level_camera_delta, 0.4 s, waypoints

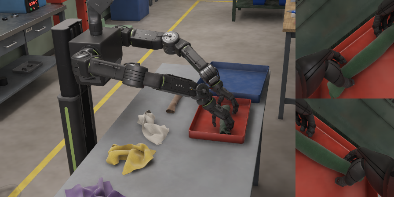R 287 914 1620, 4 99 11, 95 -1 -31, 54, tips 12 8 105, 18 71 105, 2 77 107, -11 71 102, -23 73 92. L 331 914 1758, -4 99 -11, -95 0 31, 54, tips 12 -8 104, 18 -71 105, 3 -78 106, -10 -71 102, -23 -73 91. Base. Camera 1757, -2 43 90, 100 5 0

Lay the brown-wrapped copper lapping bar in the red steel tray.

R497462501501500500497t500500500i500500500m501497499r500500500l500500500 L498461501500500500498t500500500i500499500m500504499r500499500l500499500 B500500500
